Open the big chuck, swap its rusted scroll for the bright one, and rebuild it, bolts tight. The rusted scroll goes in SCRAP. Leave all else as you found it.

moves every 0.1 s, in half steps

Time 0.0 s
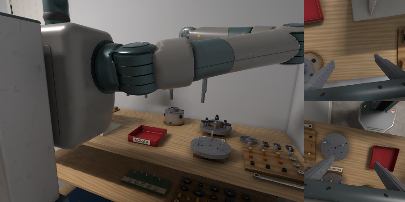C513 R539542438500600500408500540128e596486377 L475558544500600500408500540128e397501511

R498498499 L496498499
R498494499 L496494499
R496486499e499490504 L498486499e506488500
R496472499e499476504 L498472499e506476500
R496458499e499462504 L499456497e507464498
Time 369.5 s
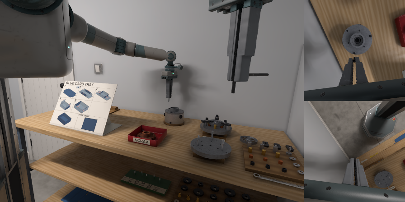C513 R540509330500600499458500591005e518444248 L530558540499600500440499420009e449476533

L612518436501456498500
L585528451503464499500
L561534463503472499500e577518444
L536536479501482498500
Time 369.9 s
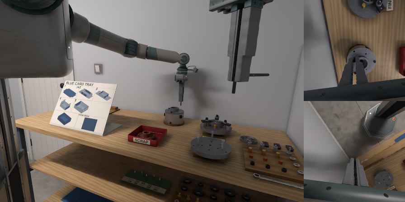C513 R540509330500600500458500591005e518444248 L550563529499600500464500407009e466480522

L517534489501488498500
L503530497
L498524499
hold
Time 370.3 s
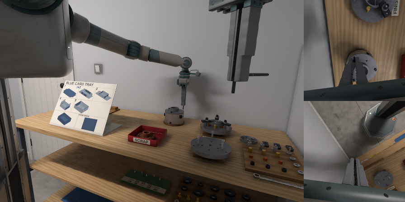C513 R540509330500600500458500591005e518444248 L552568527500600500469500405009e469482519

hold
L498500499
hold
hold
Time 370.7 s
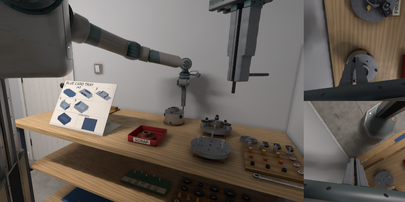C513 R540509330500600500458500591005e518444248 L553569527500600500468500405009e469483519

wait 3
L495498502
hold
hold
L496498500
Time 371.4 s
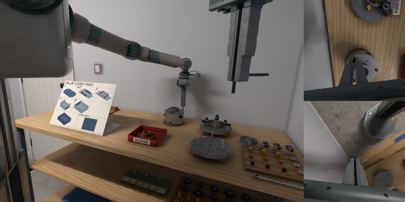C513 R540509330500600500458500591005e518444248 L552569528500600500468500405009e469483519

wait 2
L496498499
L496500499
L496502499
L496504499
L498506499
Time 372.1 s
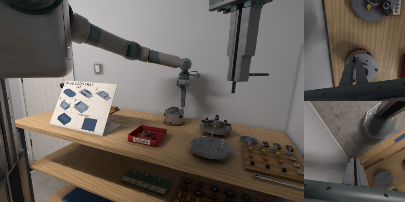C513 R540509330500600500458500591005e518444248 L552570528500600500468500405009e468483519

L498506499
hold
hold
hold
L496506500500498500500
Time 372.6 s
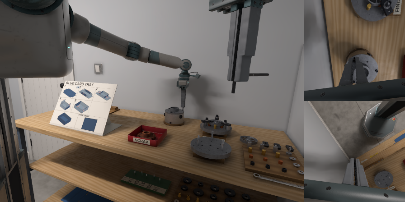C513 R540509330500600500458500591005e518444248 L552571528500600500468500405009e469484519

L496514500500494500500
L497520501
L498522499500494500500
L498522499500494500500
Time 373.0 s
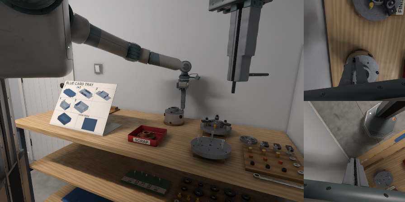C513 R540509330500600500458500591005e518444248 L552574528500600500471500404009e469486518

L498520499500500500500
L498512499500542500500
L498506499500590500500
L498502499500628500500e512498492
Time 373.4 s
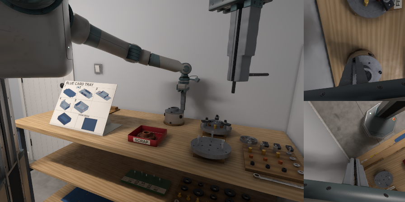C513 R540508330500600500458500591005e518444248 L552577528500600500454500411009e470487517

L498502499500642500500
L498502499500644500500
L498502499500646500500
L498502499500646500500e512500492
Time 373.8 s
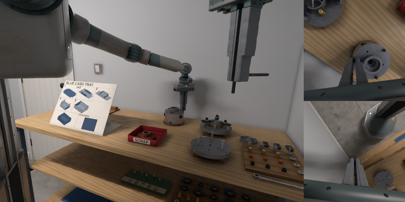C513 R540509330500600500458500591005e518444248 L552577528500600501407500464009e470487517

L496502499500646500500
L496502499500646500500
L496502499500646500500
L496502499500646500500e509502493
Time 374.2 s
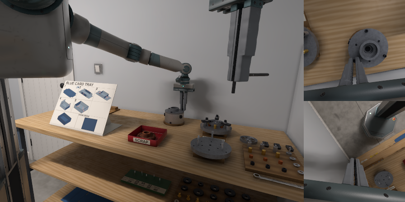C513 R540509330500600500458500591005e518444248 L553577528500600501417500556009e470486517

L496502499500646500500
L494502498500646500500
L494502498500646500500e511500494
L494502498500646500500
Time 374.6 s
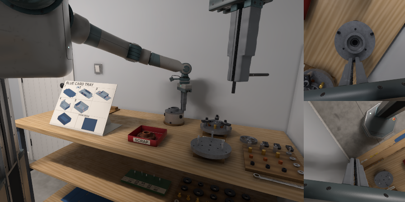C513 R540509330500600500458500591005e518444248 L553577528501600500488500599009e470486517

L494502498500646500500
L494502500500646500500
L494502500500646500500e509500493
L494502500502646501500
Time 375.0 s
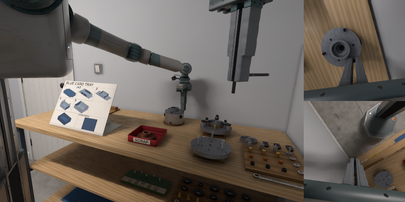C513 R540509330500600500458500591005e518444248 L553577527500600500567500575009e470486517

L494502500502646501500
L496502500500646500500
L495502502500646500500e507502492
L495502502500646500500
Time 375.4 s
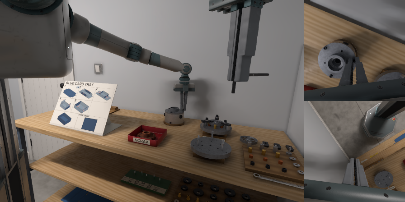C513 R540509330500600500458500591005e518444248 L552577527500600500600500499009e471485517

L495502502501646498500
L495502502501646498500e508500497
L497502503500646500500
L497502503500644500500
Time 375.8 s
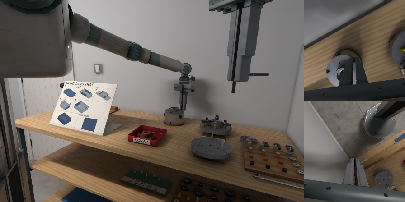C513 R540508330500600500458500591005e518444248 L552577527500600500565500424009e471485517

L497502501500612500500
L497502501501566498500
hold
hold
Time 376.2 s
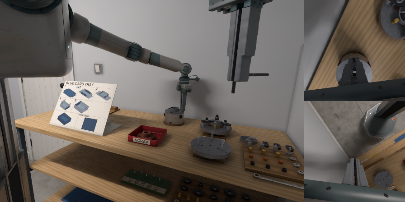C513 R540509330500600500458500591005e518444248 L552577528500600500521500402009e471485517

L497502501500502500500
hold
hold
hold
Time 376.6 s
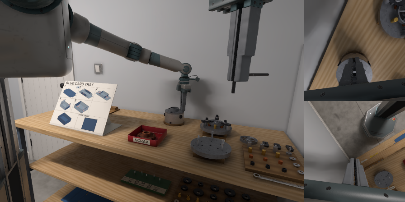C513 R540509330500600500458500591005e518444248 L552577528500600500520500402009e471485517

L497502501500500500510
L497502501500500500507
hold
hold
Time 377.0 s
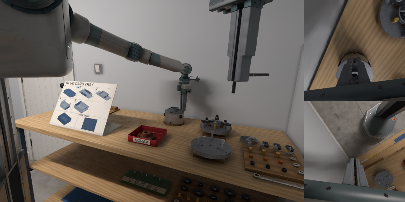C513 R540509330500600500458500591005e518444248 L552577528500600500520500402016e471485517

L496498499500484500500
L498496499500442500500
L498494499500398500500e507498494
L498494499500370500500
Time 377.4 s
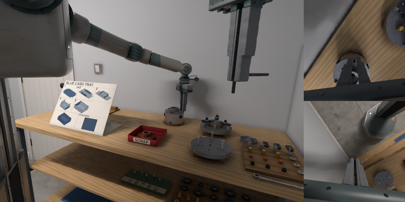C513 R540509330500600500458500591005e518444248 L552577527499600500545500411016e471485517

L497496501500358500500
L498496499500356500500e505500493
L496498500500354500500
L496498499500356500500
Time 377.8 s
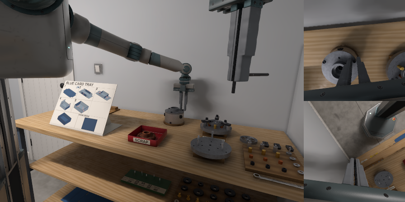C513 R540508330500600500458500591005e518444248 L552577528500600500596500474016e471485517

L498498499500356500500
L498498499500356500500e507502492
L498498499500354500500
L496498499500354500500
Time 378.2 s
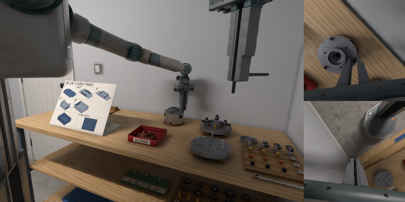C513 R540508330500600500458500591005e518444248 L552577528500600500583500555016e470485517

L496498499500354500500
L496498500500356500500e508502495
L497498501499356502500
L497498501499354502500
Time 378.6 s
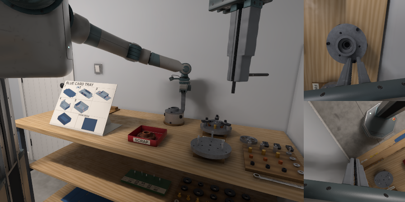C513 R540509330500600500458500591005e518444248 L552577528500600500513500599016e470485517

L498498499500354500500
L496498499500354500500e507502494
L494498500500356500500
L496498500500356500500
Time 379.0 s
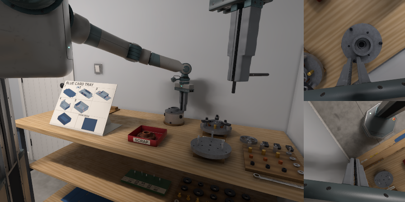C513 R540508330500600500458500591005e518444248 L552577528500600500434500575016e470486517

L496498499500356500500
L498500499500354500500e510504491
L498498499500354500500
L497496501500354500500
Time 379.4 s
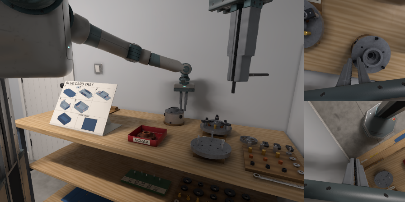C513 R540509330500600500458500591005e518444248 L552577528500600500400500500016e470486517

L496496499500356500500
L496498500500356500500e507504492
L498498499500356500500
L498498499500360500500
